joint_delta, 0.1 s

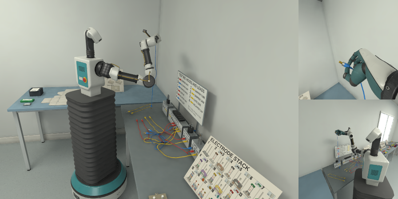R joints 61 52 121 69 -71 66, 476 -263 708, 52 76 -39, 79 -25 56, 1, tips 19 34 106, 19 57 107, 6 45 62, -10 43 55, -22 42 51. Torso joints 419. Base. Camera -955 -1348 846, 74 57 -37, 62 -78 4

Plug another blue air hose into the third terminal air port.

R499505501503504501499t500509496i502492495m500500500r500500500l500500500 B516517499
